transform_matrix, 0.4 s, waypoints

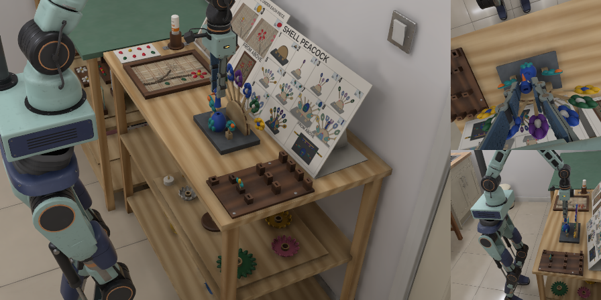R 486 10 161, 0 -1 -100, 1 100 -1, 24. Base. Camera -171 -1305 1066, 37 70 -61, 89 -45 2
matrix: -1.000 0.006 0.000 0.486 0.006 1.000 -0.011 0.010 0.000 -0.011 -1.000 0.161; gripper: 0.024
base: 0.000 0.000 0.000

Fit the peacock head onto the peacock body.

matrix: -1.000 0.006 0.006 0.488 0.006 1.000 -0.007 0.012 -0.006 -0.007 -1.000 0.157; gripper: 0.000
